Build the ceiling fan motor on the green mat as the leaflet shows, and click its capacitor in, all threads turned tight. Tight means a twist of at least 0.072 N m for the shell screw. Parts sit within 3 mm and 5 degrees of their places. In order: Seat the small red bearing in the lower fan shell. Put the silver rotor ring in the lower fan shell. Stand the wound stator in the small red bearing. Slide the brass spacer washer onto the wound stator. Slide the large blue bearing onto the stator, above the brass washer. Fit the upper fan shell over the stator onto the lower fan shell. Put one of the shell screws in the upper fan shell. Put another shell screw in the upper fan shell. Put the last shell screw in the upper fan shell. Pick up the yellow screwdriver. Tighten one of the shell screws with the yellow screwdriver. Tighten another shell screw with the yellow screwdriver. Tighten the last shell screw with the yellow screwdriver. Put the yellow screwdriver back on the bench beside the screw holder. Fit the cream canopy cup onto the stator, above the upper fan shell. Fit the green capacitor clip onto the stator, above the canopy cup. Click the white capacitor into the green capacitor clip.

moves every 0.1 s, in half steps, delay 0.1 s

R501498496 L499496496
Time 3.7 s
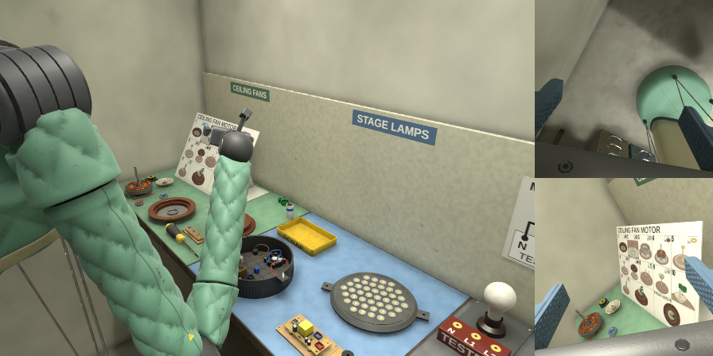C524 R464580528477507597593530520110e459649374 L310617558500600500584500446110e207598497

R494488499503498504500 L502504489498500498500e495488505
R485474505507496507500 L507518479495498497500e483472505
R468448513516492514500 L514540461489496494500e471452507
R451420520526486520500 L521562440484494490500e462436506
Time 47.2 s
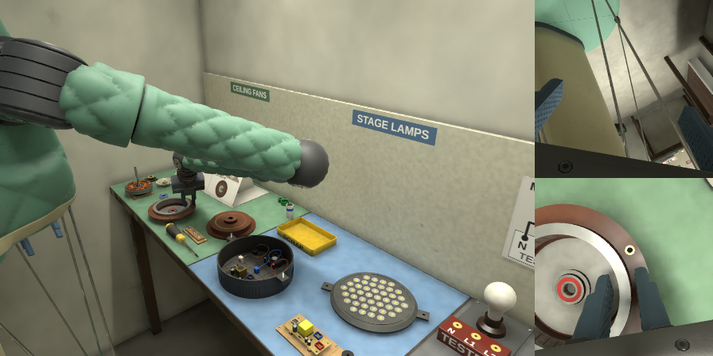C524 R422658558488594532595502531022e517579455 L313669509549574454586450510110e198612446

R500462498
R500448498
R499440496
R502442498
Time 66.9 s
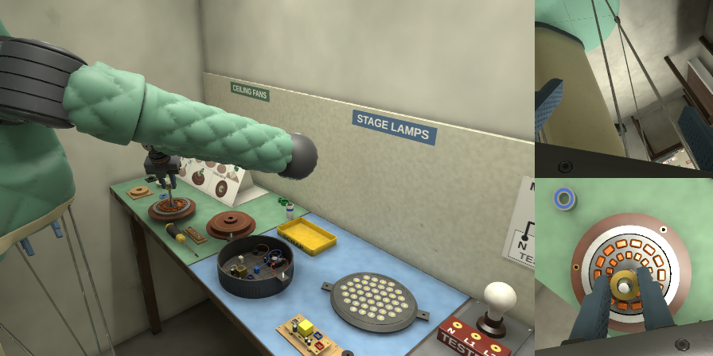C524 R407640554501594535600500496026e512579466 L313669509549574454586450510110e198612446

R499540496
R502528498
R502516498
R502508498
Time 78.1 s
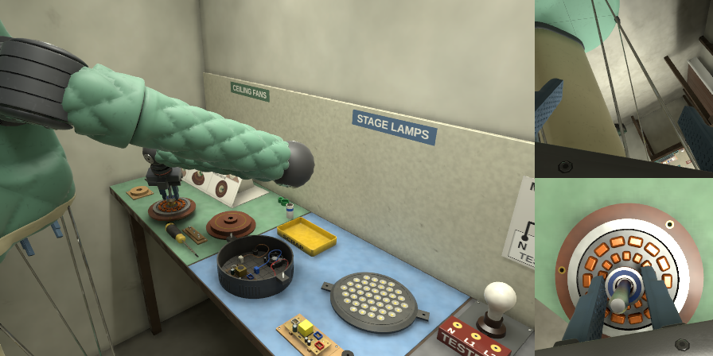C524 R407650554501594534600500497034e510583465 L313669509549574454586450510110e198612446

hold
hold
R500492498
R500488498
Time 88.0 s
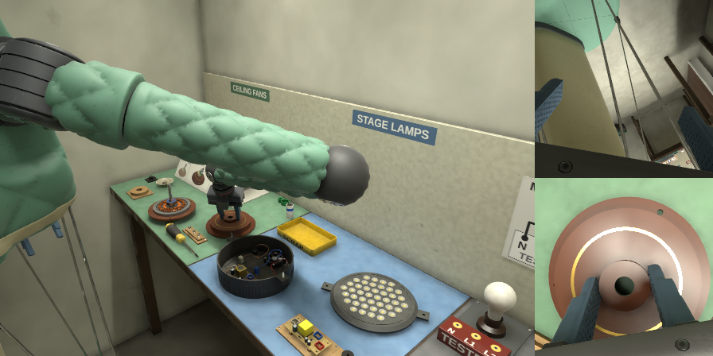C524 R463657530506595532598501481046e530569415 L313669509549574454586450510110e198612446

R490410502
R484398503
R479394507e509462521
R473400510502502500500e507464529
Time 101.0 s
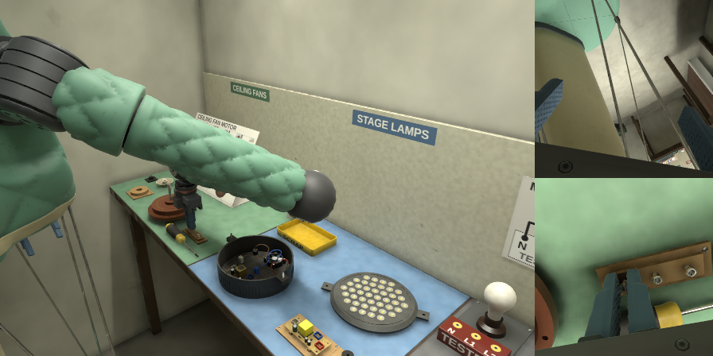C524 R431661522500600500560500420008e518589433 L313669509549574454586450510110e198612446

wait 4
R500490498
R500482498
R499464506
R497450519
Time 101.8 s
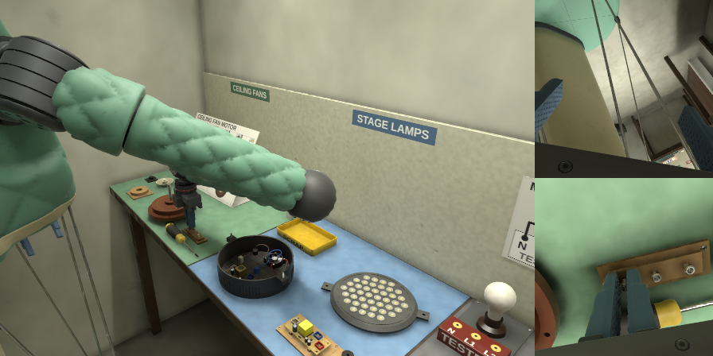C524 R430659522500600500560500420008e519589434 L313669509549574454586450510110e198612446

R494438539
R491436558
R490444575
R487456581
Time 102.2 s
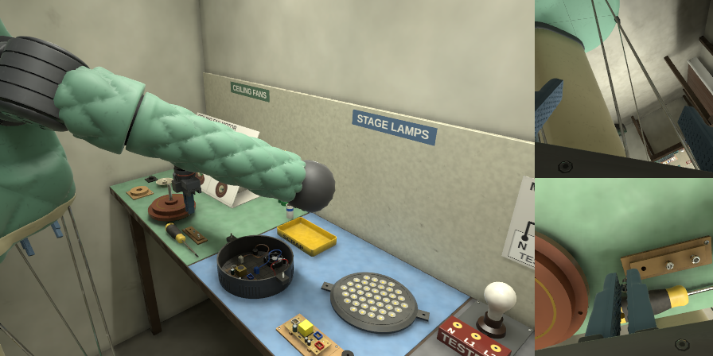C524 R429648529500600500560500420008e518586441 L313669509549574454586450510110e198612446

R487476585
R488492587
R488512589
R488524587
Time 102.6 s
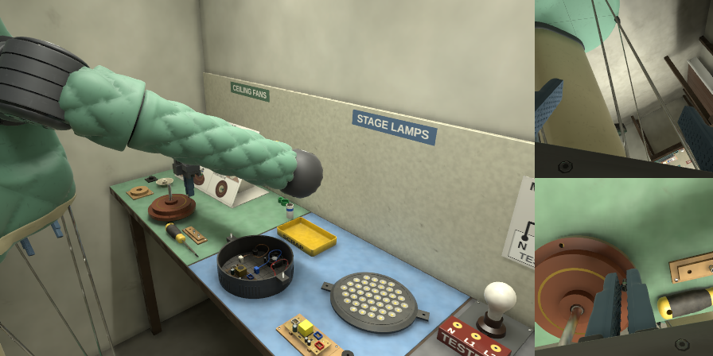C524 R427643548500600500560500420008e513585457 L313669510549574454586450510110e198612446

R489532571
R492534552
R498528525
R501516506
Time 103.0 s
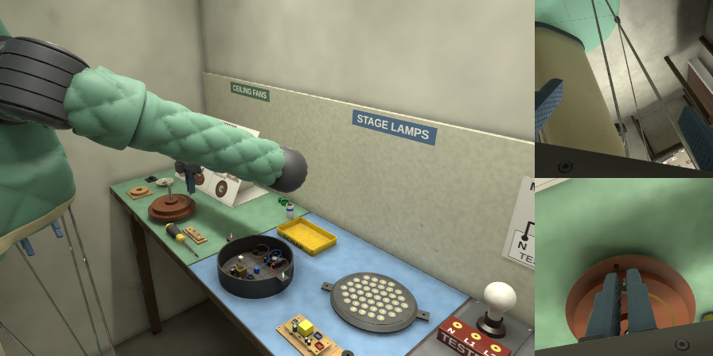C524 R424649564500600499560499420008e506588468 L313669510549574454586450510110e198612446

R504506497
hold
R500498498
hold
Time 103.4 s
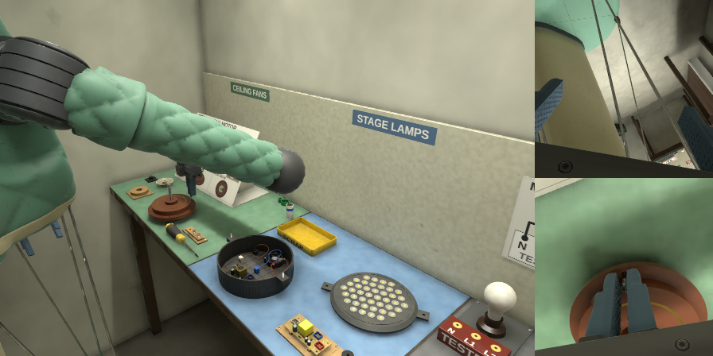C524 R424652565500600500560500420008e505589469 L313669509549574454586450510110e198612446

hold
hold
hold
hold
hold
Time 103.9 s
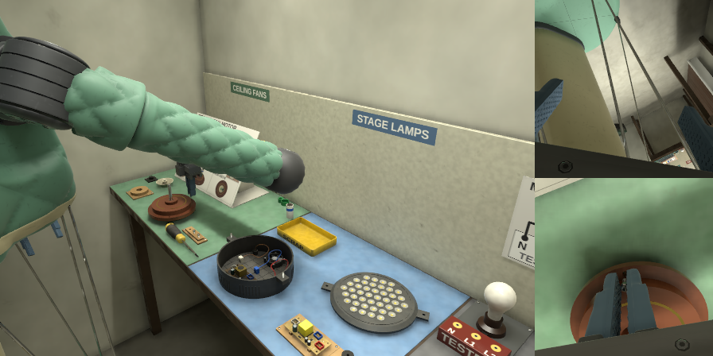C524 R424652565500600500560500420008e505589469 L313669510549574454586450510110e198612446

R502500498
R502502498
R500504498
R500506498
R500510498
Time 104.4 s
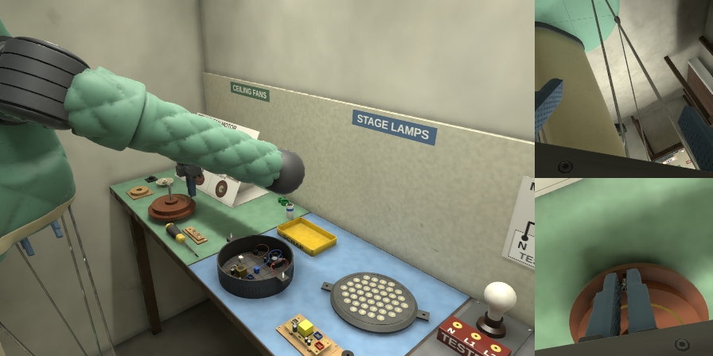C524 R424653565500600500560500420008e505589469 L313669509549574454586450510110e198612446

R502512498
R502512498
R499512496
R499510496
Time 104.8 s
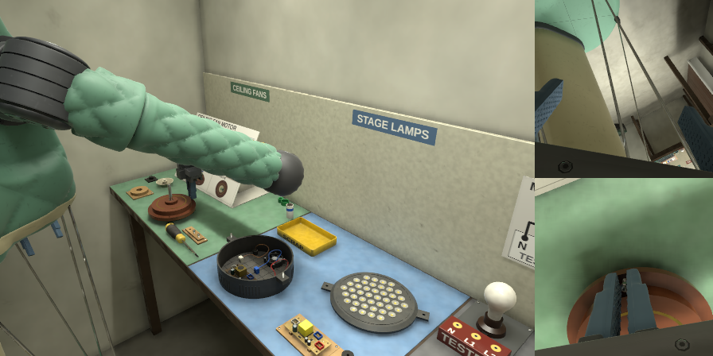C524 R424655565500600500560500420008e504590468 L313669510549574454586450510110e198612446

R502508498
hold
R502510498
hold
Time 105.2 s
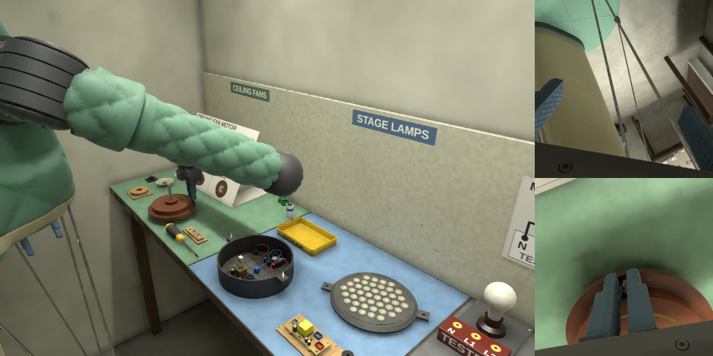C524 R424656565500600500560500420008e504591468 L313669509549574454586450510110e198612446

hold
R501508496
R501506496
R501504496
R501502496
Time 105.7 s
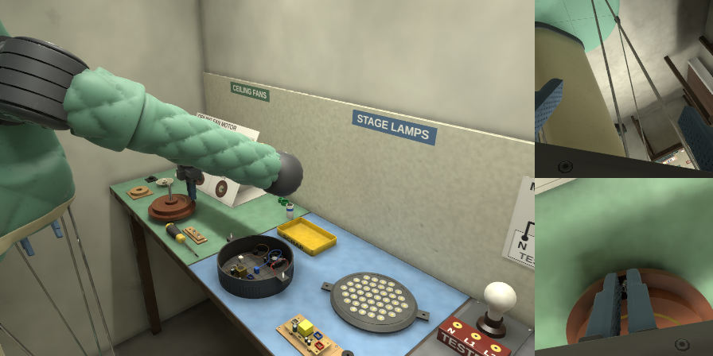C524 R424656565500600500560500420008e504591468 L313669510549574454586450510110e198612446

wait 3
R502500498
hold
hold
R499500496
hold
R501502496
hold
hold
R503502495
R504502497
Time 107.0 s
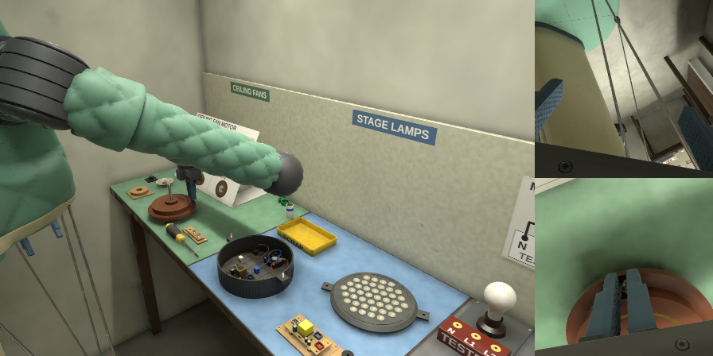C524 R424656565500600500560500420008e504591468 L313669509549574454586450510110e198612446

hold
R502502498
R500502498
hold
R501502496
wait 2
R502502498
R502500498
R500500498
hold
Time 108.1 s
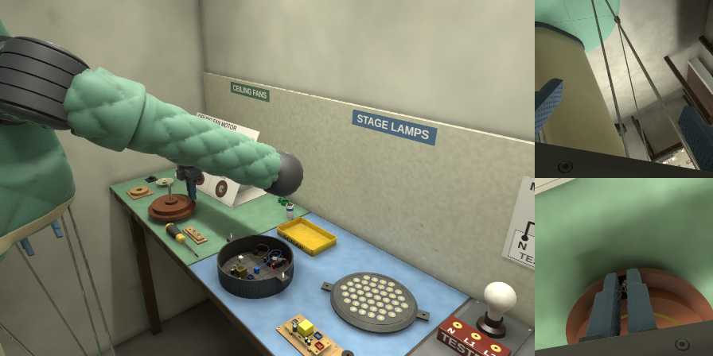C524 R424656565500600500560500420008e504591468 L313669509549574454586450510110e198612446

R499500496
R501502494
hold
R503502495
R504502497
R504502499
hold
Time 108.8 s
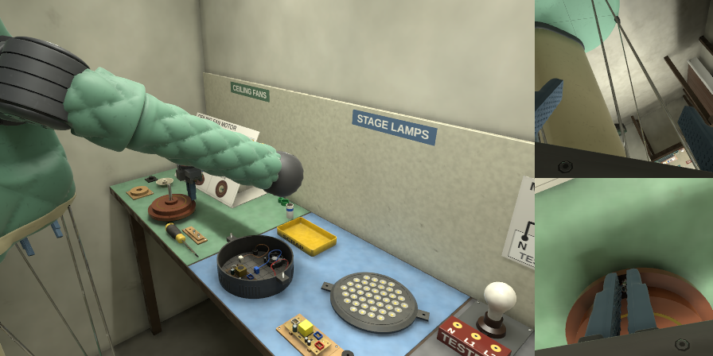C524 R424656565500600500560500420008e504591468 L313669509549574454586450510110e198612446

R502502500
R500502498
hold
hold
R501502496
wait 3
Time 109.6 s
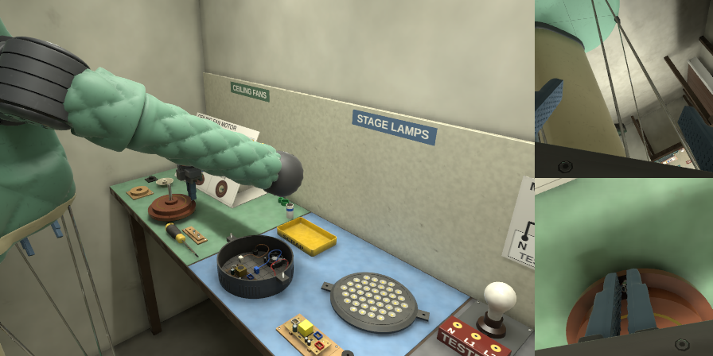C524 R424656565500600500560500420008e504591468 L313669509549574454586450510110e198612446

R500500498
R499500496
hold
R501502494
R503502493
R503502495
R506502497
R504502499
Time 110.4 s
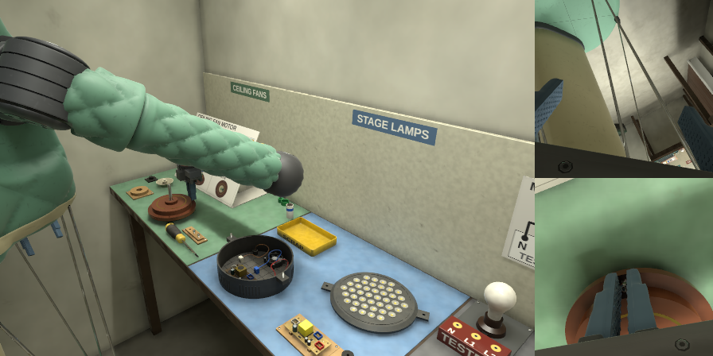C524 R424656565500600500560500420008e504591468 L313669509549574454586450510110e198612446

R502502502
R500502500
R498502498
R497502496
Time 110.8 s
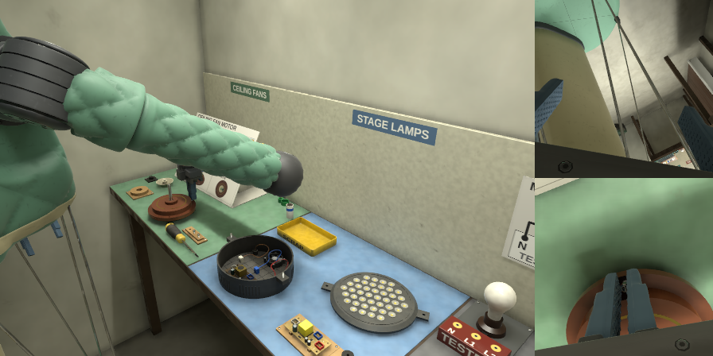C524 R424656565500600500560500420008e504591468 L313669509549574454586450510110e198612446

R499502494
hold
R501502496
hold
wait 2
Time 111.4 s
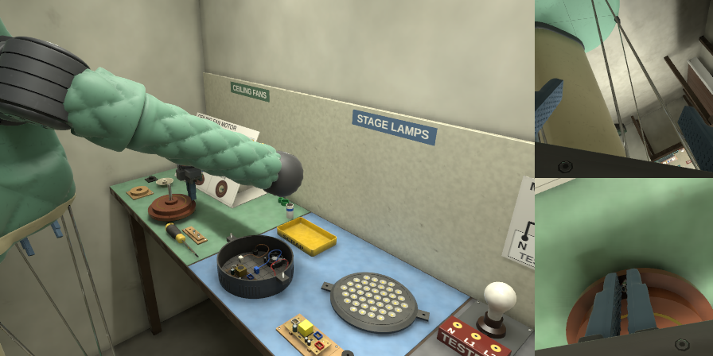C524 R424656565500600500560500420008e504591468 L313669509549574454586450510110e198612446

R501498496
R502496498
R502494498
R500494500
hold
R498496500
hold
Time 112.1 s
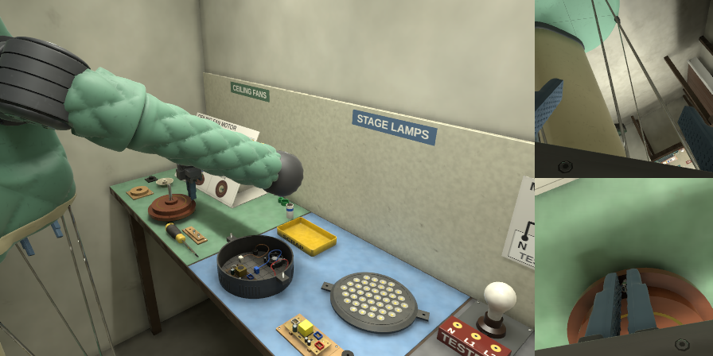C524 R424656565500600500560500420008e504591469 L313669509549574454586450510110e198612446

hold
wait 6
R500500498
R500504498
R500506498
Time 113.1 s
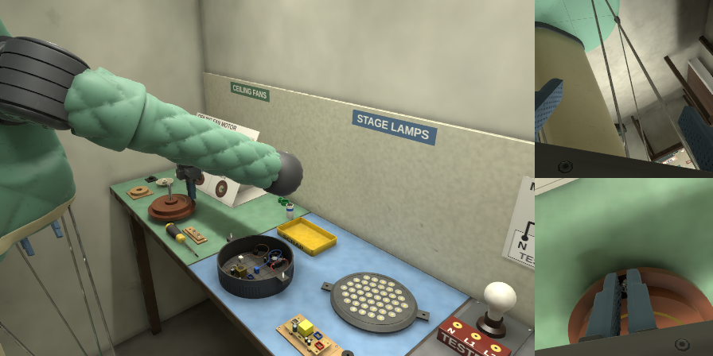C524 R424656566500600500560500420008e504591469 L313669509549574454586450510110e198612446

R502506498
R502504498
hold
R502502498
hold
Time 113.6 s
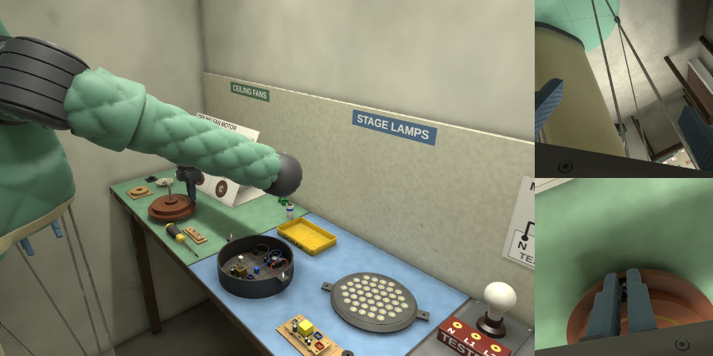C524 R423657566500600500560500420008e503591469 L313669509549574454586450510110e198612446

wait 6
R502502498502500500508
hold
hold
hold
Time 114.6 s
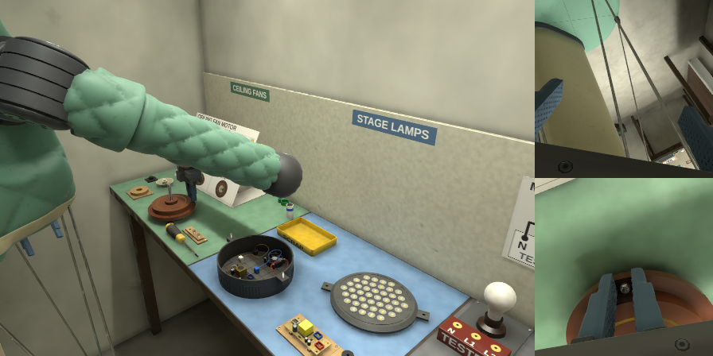C524 R424657566500600500560500420016e503591468 L313669510549574454586450510110e198612446

R501494496
R501484496
R502468498500500500504
R500450498
R499448496
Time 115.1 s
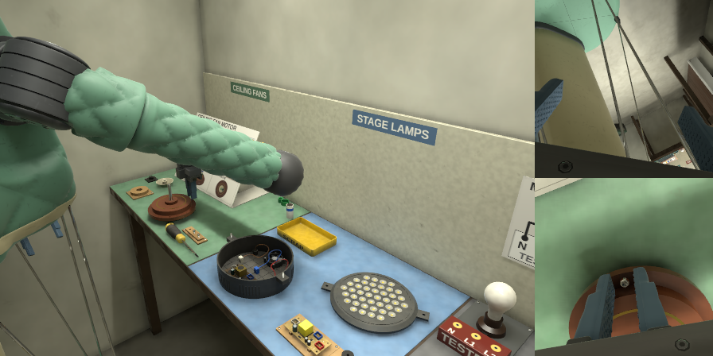C524 R424653566500600500560500420020e504590469 L313669510549574454586450510110e198612446

R499458496e508480509
R502476498
R502488498
hold
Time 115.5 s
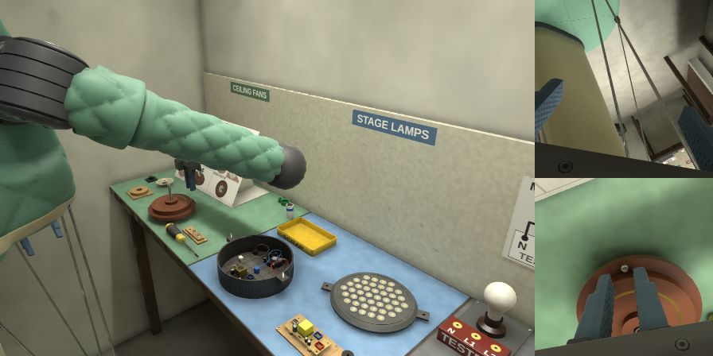C524 R424646566500600500560500420020e506586470 L313669509549574454586450510110e198612446

hold
hold
Re501490508
R500498498e511466517
Re516448524
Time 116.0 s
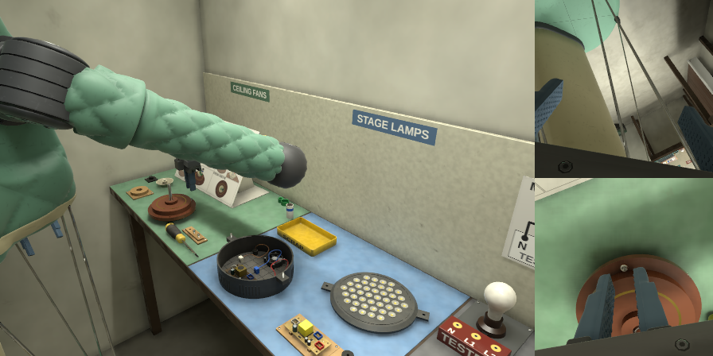C524 R423646565500600500560500420020e506586470 L313669509549574454586450510110e198612446

Re516440526
Re514440526
Re513438528
Re509440529
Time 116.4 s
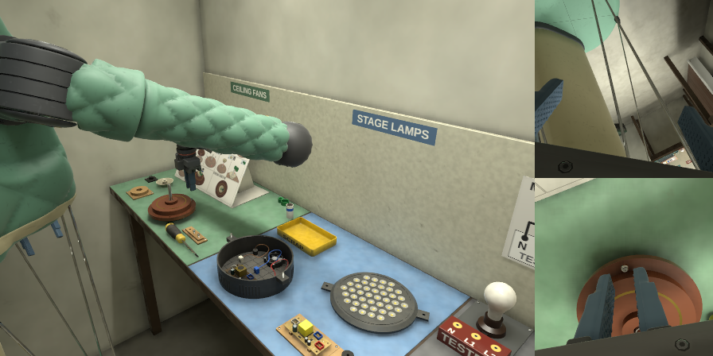C524 R424646566500600500560500420020e510574475 L313669510549574454586450510110e198612446

Re507438529
Re504438528
Re501438530
Re499436531
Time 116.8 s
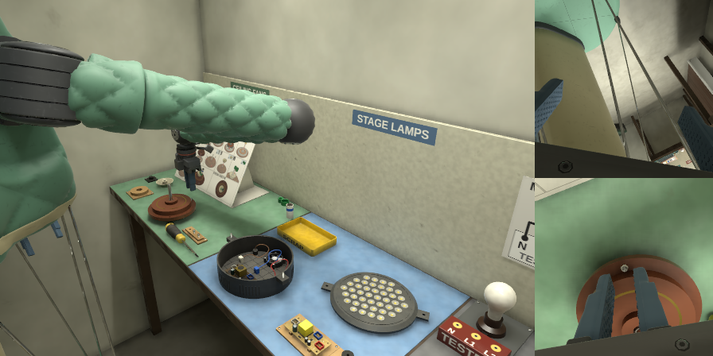C524 R424646566500600500560500420020e511560481 L313669509549574454586450510110e198612446

Re497444529
Re497464519
hold
hold
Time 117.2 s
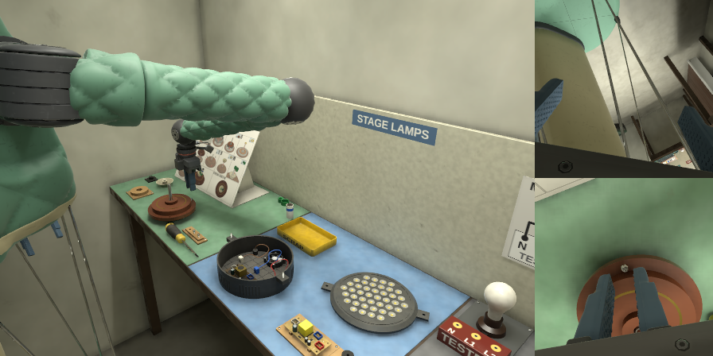C524 R424646566500600500560500420020e511549486 L313669510549574454586450510110e198612446

hold
R504494485500506500500
R505490471500514500500
R510486446500526500500
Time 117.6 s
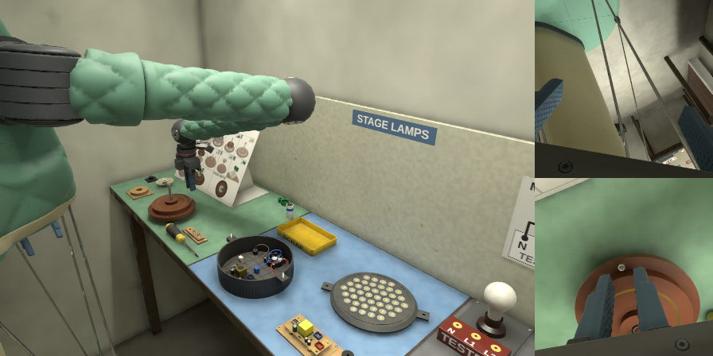C524 R424646564500600500557500418020e512548485 L313669510549574454586450510110e198612446

R512484425500538500500
R516486408500548502500
R517488404500550502500e538502431
R519496402500550500500e533508430
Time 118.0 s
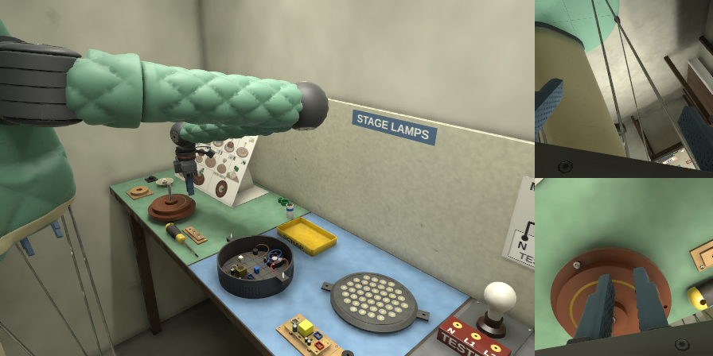C524 R427643548500600501532501405020e519549474 L313669509549574454586450510110e198612446

R517506404498550500500e529516428
R515520404498548500500
R516528410498546500500
R514538421500540500500
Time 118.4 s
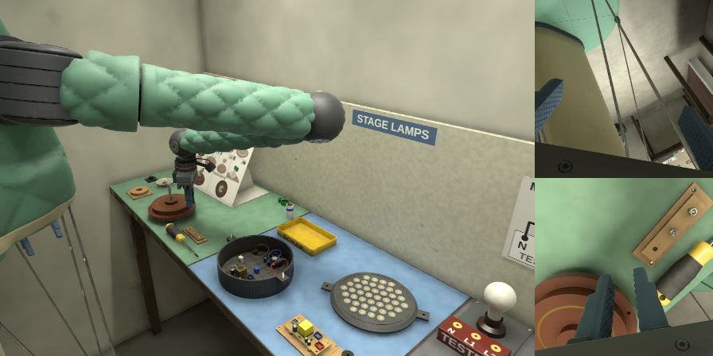C524 R430646529500600500497500400020e526552458 L313669509549574454586450510110e198612446

R513540429500536500500
R508534448500526500500
R505522467500516500500
R502510486500508500500
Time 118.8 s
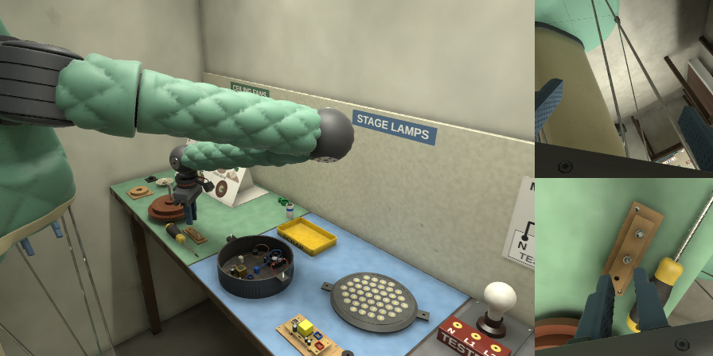C524 R433653516500600500474500404020e528558445 L313669509549574454586450510110e198612446

hold
hold
hold
hold
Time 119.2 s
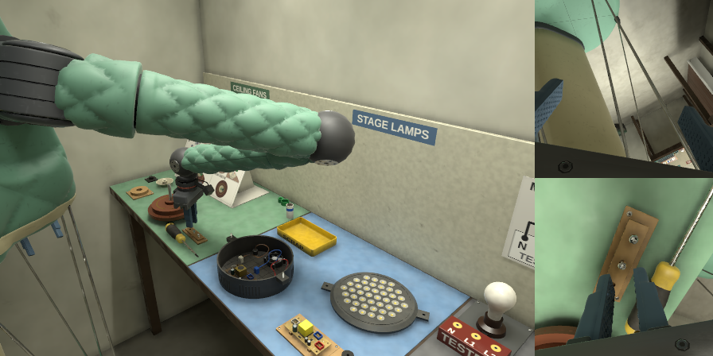C524 R433654515500600500471500404020e528560444 L313669510549574454586450510110e198612446

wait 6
R500500498
R500504498
R499512496
R500516498
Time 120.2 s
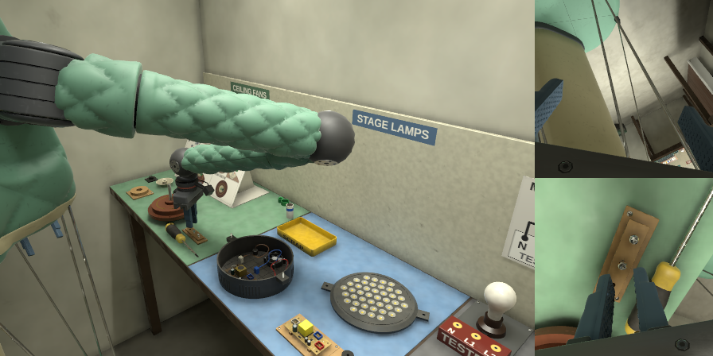C524 R433655515500600500472500404020e528560444 L313669509549574454586450510110e198612446

R500520498
R500520498
R501516496
R502510498
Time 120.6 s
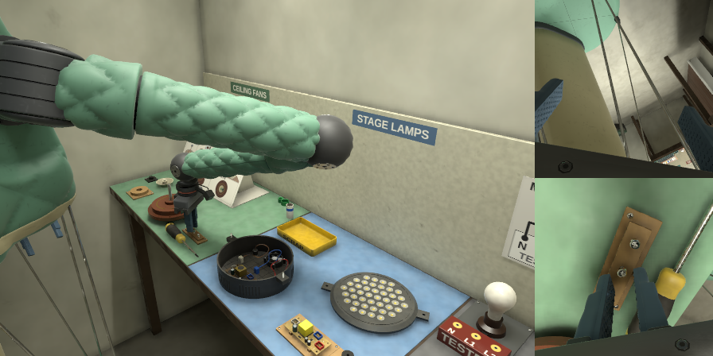C524 R433659515500600500472500404020e528562444 L313669509549574454586450510110e198612446

R500504498
hold
hold
R500498498500500500497
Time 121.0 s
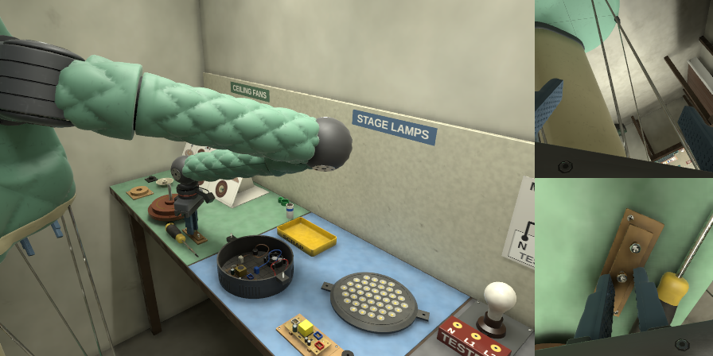C524 R433661515500600500472500404020e527563444 L313669509549574454586450510110e198612446

R500498498500500500496
hold
R500498498500500500497
hold
R500496498500500500497
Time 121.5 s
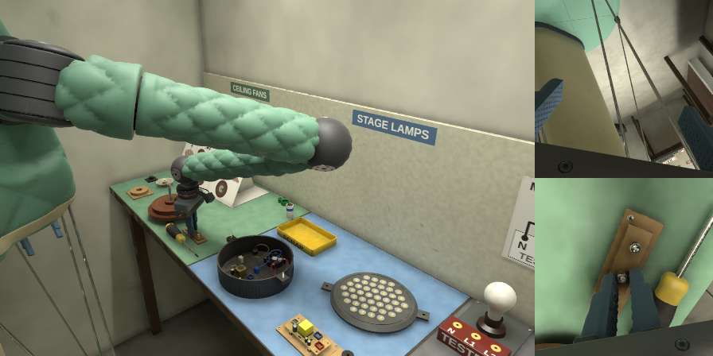C524 R433661515500600500472500404013e527563444 L313669509549574454586450510110e198612446

hold
R500498498500500500497
hold
hold
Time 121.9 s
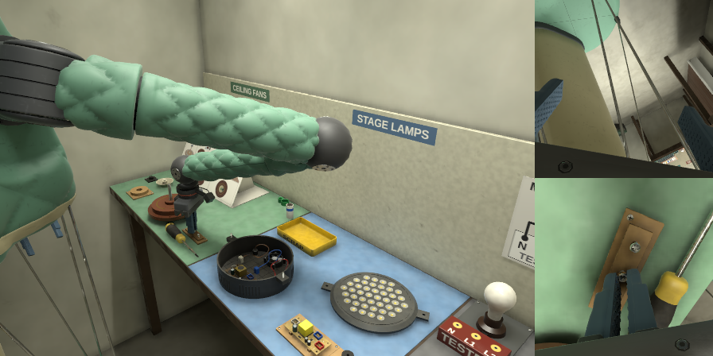C524 R433661515500600500472500404008e527563444 L313669509549574454586450510110e198612446

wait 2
R500492498e501490508
R500480500e503484508
R495460505
R486440512
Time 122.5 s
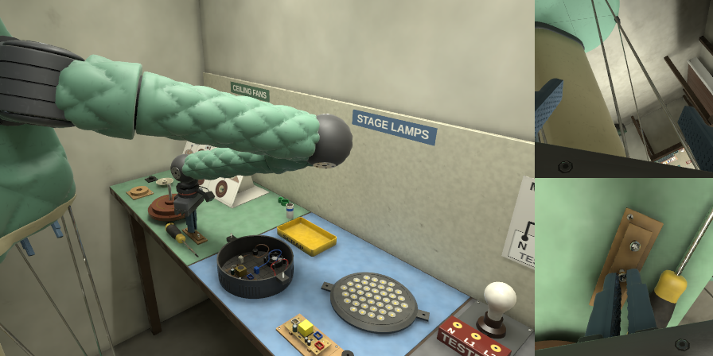C524 R433659515500600500472500404008e528561445 L313669509549574454586450510110e198612446

R475422522500502500500
R465412532
R460410539500502500500
R456412543500502500500e483468568
